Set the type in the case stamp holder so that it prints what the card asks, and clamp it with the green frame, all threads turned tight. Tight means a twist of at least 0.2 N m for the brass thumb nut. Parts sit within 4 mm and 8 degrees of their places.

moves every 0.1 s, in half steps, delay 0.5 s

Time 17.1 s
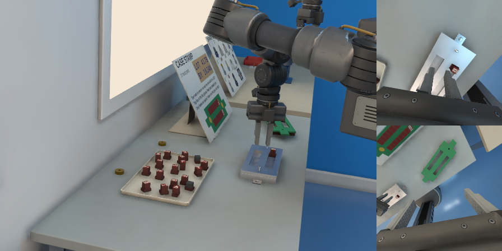C518 R607558678500600500560500580110e669481676 L559624600500600500598500522023e522530559

L383506483498394500500
L383508481498394500500
L398510483500406502500e484508467
L422512488500430502500e495496487
L453514493500456502500e497498494
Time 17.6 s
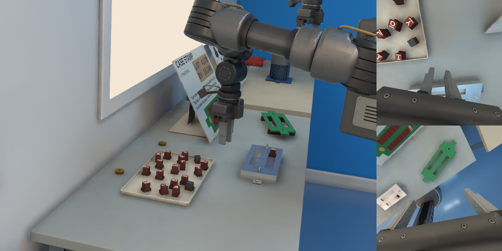C518 R607558678500600500560500580110e669481676 L530623596501600500542499591023e511530542

L478516498500480502500
L494516499
L500508500500500500500
L502502500
hold
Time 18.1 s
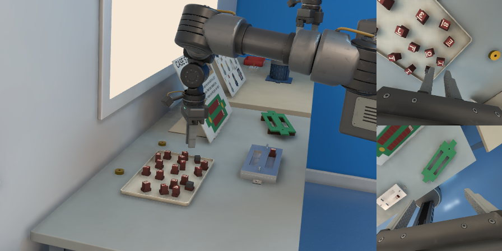C518 R606558678500600500560500580110e669481676 L507626592501600500473500596023e508532536

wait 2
L502512500
L502524500500502500500
L502528498
L500524498
L500516500
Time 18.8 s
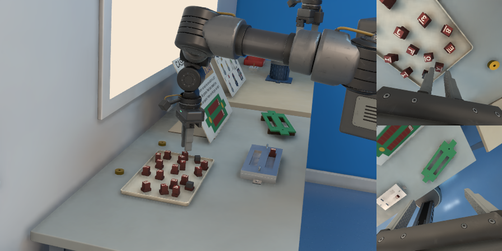C518 R606558678500600500560500580110e669481676 L507628592500600500470500595023e508534536

L500510500500500500487
hold
hold
hold
L500494500
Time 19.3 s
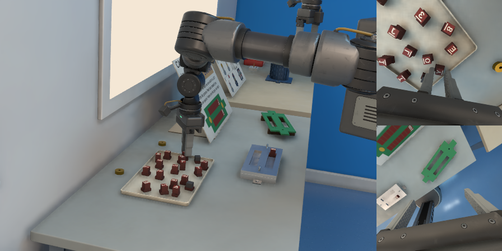C518 R606558678500600500560500580110e669481676 L507634592500600500471500596023e508538537

L500474500
L504450500500504500500
L518444500500516500500
L538450502500536500500
L571464504500564500500
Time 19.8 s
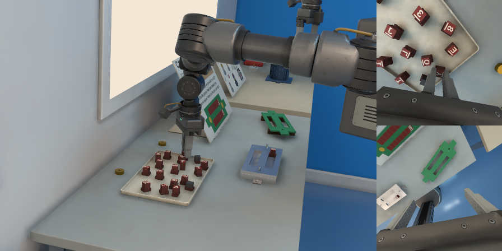C518 R606558678500600500560500580110e669481676 L507634592500600500471500596015e508538537

L597472508500590500500e517460524
L612484508500602500500e522462534
L615490508500606500500
L615496508500606498500
L614500508500606498500
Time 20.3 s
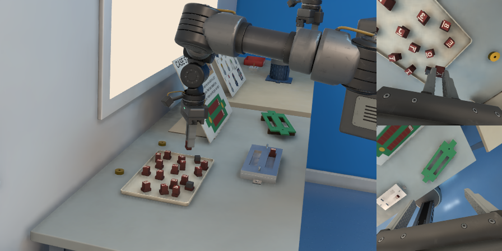C518 R606558678500600500560500580110e669481676 L512623592500600500487500599015e508529536

L611502506500604500500
L611504506500604500500
L615506508500604500500e556488570
L612508508500602498500
L587516505500580498500
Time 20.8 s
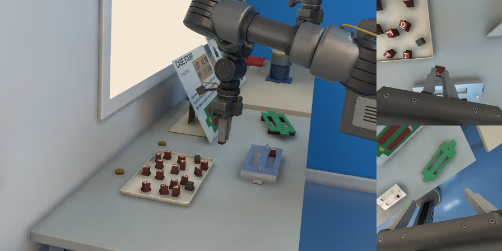C518 R607558678500600500560500580110e669481676 L540620594500600500569500572015e515523547

L559524504500556498500
L529530505500528500500
L511530507500510500500
L503520506
L500508502
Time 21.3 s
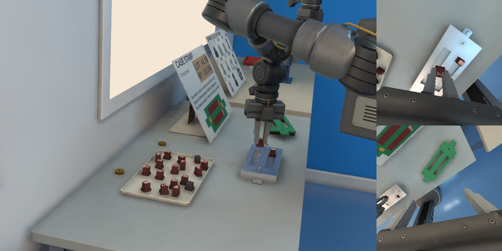C518 R607558678500600500560500580110e668481676 L567622596500600500600500492015e528521563

hold
hold
hold
L498502502
L498504504
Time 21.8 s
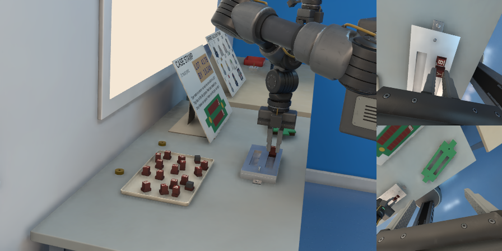C518 R606558678500600500560500580110e668481676 L573628597500600499596500474015e531526568

L500506504
L502508504
L500510502
L500510502
L500508502
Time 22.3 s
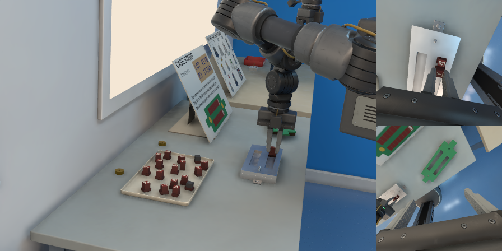C518 R606558678500600500560500580110e669481676 L573629597500600499597500474015e531526568

L500506502
L500504502
hold
hold
hold
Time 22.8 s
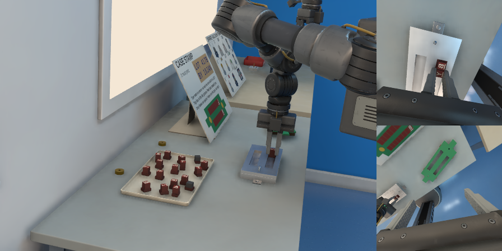C518 R606558678500600500560500580110e669481676 L573631598500600499597500474015e532528568

L500500500502500500510
L500500500502500500508
L500500500500500500500
hold
L500488500
L500468500
L488460497500508500500
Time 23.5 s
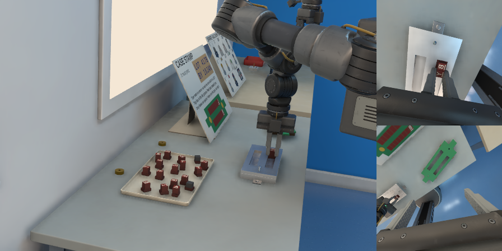C518 R606558678500600500560500580110e669481676 L573631598500600500596500474022e531529568

L465470494500520500500
L426484484500542500500
L383490477502566500500e444466428
L356492471502582500500e438468414
L346494471500588500500e442476414
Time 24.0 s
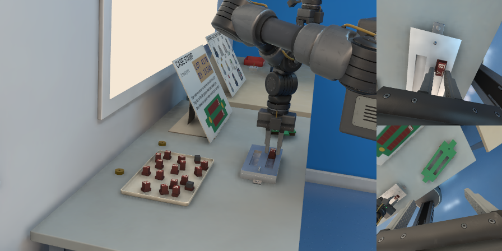C518 R606558678500600500560500580110e669481676 L573627598500600500596500473023e531525567

L344500471500592500500e451480419
L346506471500592500500e456500426
L366510474500580500500e463514440
L401514481500558500500
L440518486500536502500
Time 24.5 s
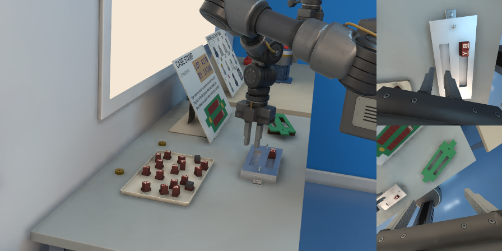C518 R606558678500600500560500580110e669481676 L548624593500600500572500431023e518518550

L475518495500518502500
L496514498
L502508502
hold
L500500500
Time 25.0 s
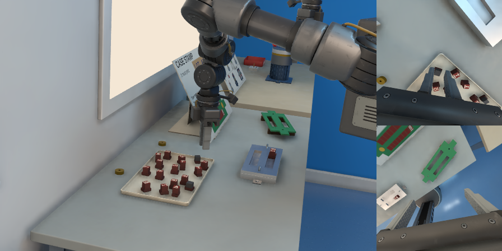C518 R606558678500600500560500580110e669481676 L516626587501600500517500401023e511519538

hold
hold
hold
L500512500
L500522500
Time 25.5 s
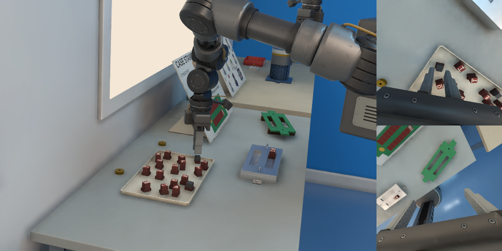C518 R606558678500600500560500580110e669481676 L515628587500600500512500401023e511521538

L502528500500502500500
L500524500
L500518500
L500510498500500500487
hold
hold
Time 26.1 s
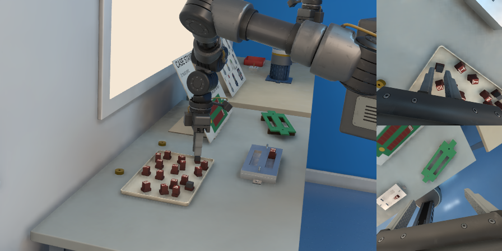C518 R606558678500600500560500580110e669481676 L515631587500600500512500401023e510523539

hold
L500496500
L500474500
L504450502500496500500
L525440503500486500500
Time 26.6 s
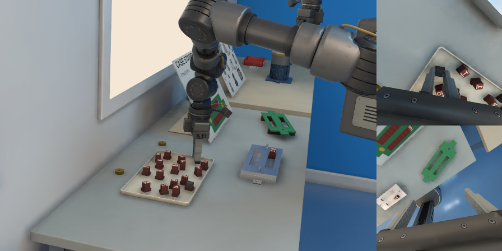C518 R606558678500600500560500580110e669481676 L515634587500600500511500401015e510525539

L553448504500470500500
L593462508500444500500
L628474512500424500500
L648486514500414500500e530502557
L652494514500410498500e540510572
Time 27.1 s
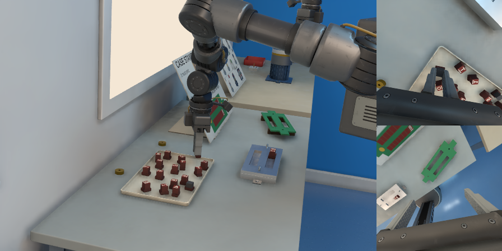C518 R606558678500600500560500580110e669481676 L516627587500600500515500401015e511520538

L650504514500408498500e549514581
L644510512500412498500e558522586
L614520510500430498500e554530575
L577526508500450500500e538534554
L539530506500474500500
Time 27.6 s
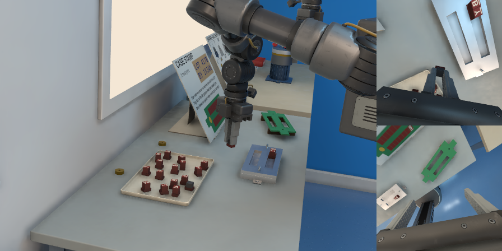C518 R606558678500600500560500580110e668481676 L547621590499600500570501428015e517518548

L515530506
L500520504500498498500
L500508502
hold
hold
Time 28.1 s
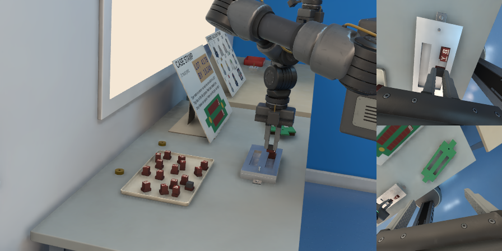C518 R607558678500600500560500580110e669481676 L572625593500600500596500473015e528525564

hold
L500502502
L500504504
L501506506
L500508504
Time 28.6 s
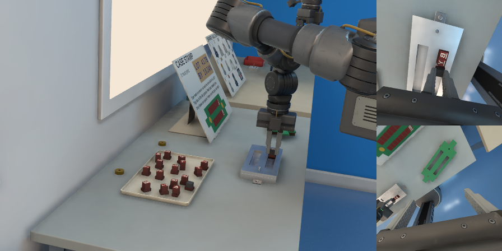C518 R606558678500600500560500580110e669481676 L572628593500600500597500474015e528528565

L500510502
L500510502
L500508502
L500506500
L500504500
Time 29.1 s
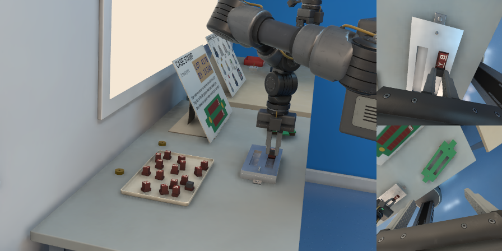C518 R606558678500600500560500580110e669481676 L572629594500600500597500474015e528529565

hold
hold
hold
L500500500500500502510
L500500500500500502508
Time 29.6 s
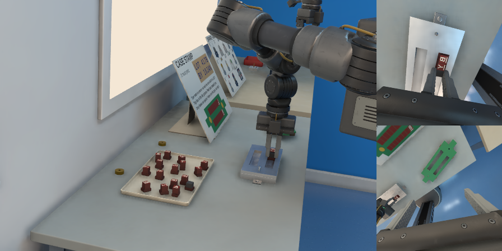C518 R606558678500600500560500580110e669481676 L572631594500600500597500474015e528530566

L500500500500500500500
hold
L500488500
L500468500
L489460495
L470472487
L435486475
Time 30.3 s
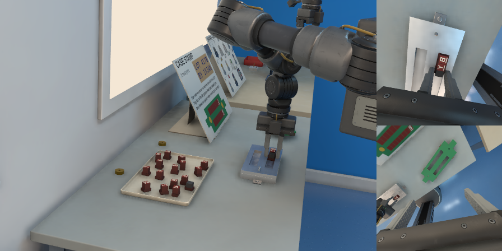C518 R607558678500600500560500580110e669481676 L572631594500600500597500474023e529530566

L395492461500502500500
L370492450e431482399
L363494446500502500500e436484394
L364494448500502500500e444486393
L366496448
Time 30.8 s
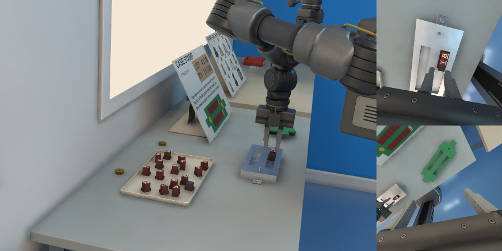C518 R607558678500600500560500580110e669481676 L569625593500600500597500474023e524525560

L364498448500502502500
L362500449500504502500
L366502448
L366504448
L366506450500502500500e486516443
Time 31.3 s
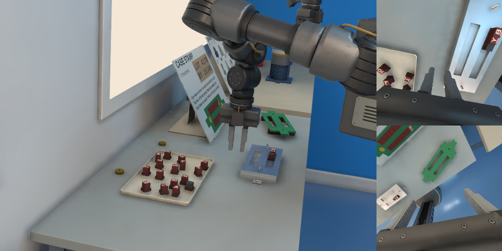C518 R606558678500600500560500580110e669481676 L537623581500600500596500472023e509522534

L364508450e486526449
L382510454500502502500e490530465
L412512465500502502500e494526479
L449514479e497522494
L479516494e498516502
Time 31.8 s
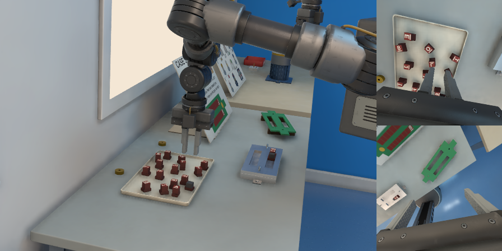C518 R606558678500600500560500580110e669481676 L502624568500600500596500470023e503523514

L496514500e498514502
hold
hold
hold
L502512500
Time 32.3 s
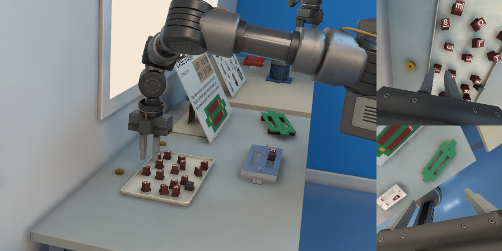C518 R606558678500600500560500580110e669481676 L480627559500600500595500469023e501529509

L502522500500502500500
L502528500
L500526500
L500518500
L500508500500500500487
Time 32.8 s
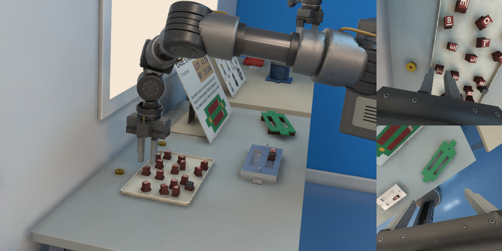C518 R606558678500600500560500580110e669481676 L479628560500600500595500469023e501531509

hold
L502500500
hold
hold
hold
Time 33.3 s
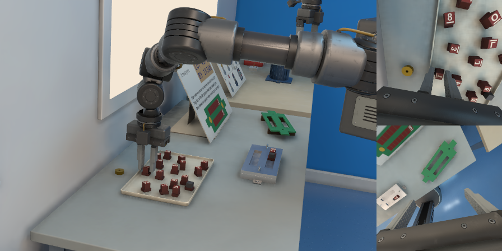C518 R606558678500600500560500580110e669481676 L480634560500600500595500468023e501534510

L500496500
L500474500
L502452500500496500500
L519444506500482500500
L540452512500460500500
L571464522500430500500
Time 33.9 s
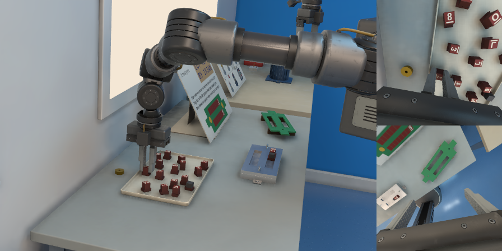C518 R606558678500600500560500580110e669481676 L480634560500600500595500468015e501534510

L596476530498404500500
L608486534498392498500e502502522
L611492536500388498500
L611494536500386500500
L612496534500386500500
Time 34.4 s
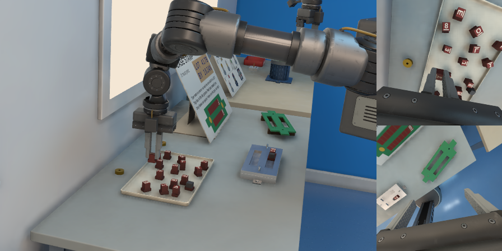C518 R606558678500600500560500580110e669481676 L487623562500600500600500494015e501528508

L612498534500388498500e510502557
L608498534500388498500e518488569
L606500533500390498500e522490574
L608502532500390498500e529484581
L608502532500390498500e533492585
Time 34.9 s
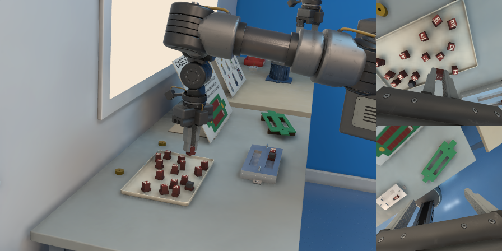C518 R606558678500600500560500580110e669481676 L514621571499600500563501578015e502531516

L606502533500388500500e538504588
L608506534500388498500e544514590
L611506536500386498500e559496598
L604508533500392498500e560494592
L585514525500412500500
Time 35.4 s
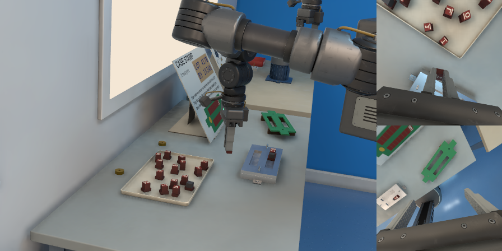C518 R606558678500600500560500580110e668481676 L541621579500600500474500596015e508528535

L558524518500440500500
L530532513500468498500
L509530509
L498518504500498500500
hold
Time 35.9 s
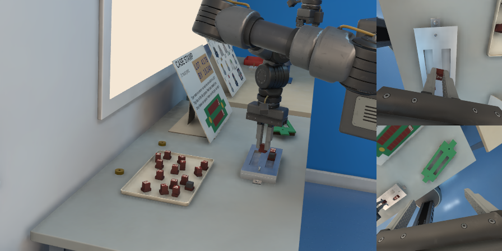C518 R607558678500600500560500580110e668480676 L567623587500600500408500539015e521529557

hold
hold
hold
L500502502
L501504506
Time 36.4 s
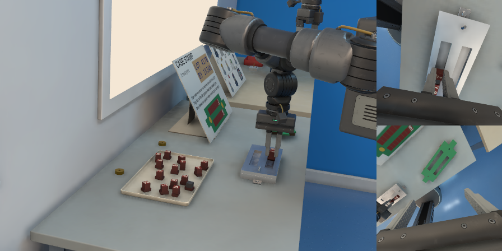C518 R606558678500600500560500580110e668481676 L571628589500600500403500526015e523534561

L503506506
L502508504
L502510502
L500510500
L500508500
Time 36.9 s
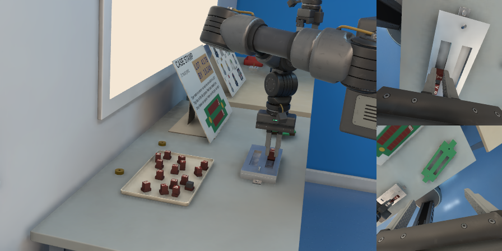C518 R606558678500600500560500580110e668481676 L571629590500600500403500526015e524535561

L500506498
L500504500
hold
hold
hold
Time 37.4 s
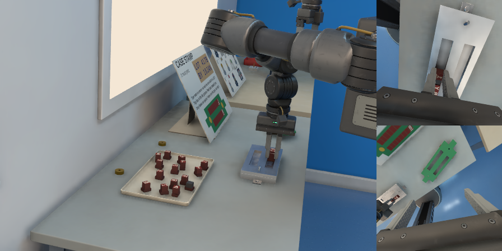C518 R606558678500600500560500580110e668481676 L571631590500600500403500526015e524537562

L500500498500500500510
L500500498500500500508
hold
L500500500
L500496500
L500476500
L494460501500502500500
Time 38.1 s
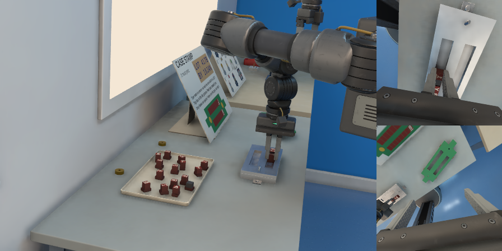C518 R606558678500600500560500580110e668481676 L571631590500600500403500526019e524537562

L476466499500512500500
L447482496500524500500
L405490492500540500500
L370492490500554500500e447474419
L352492488500562500500e446472409
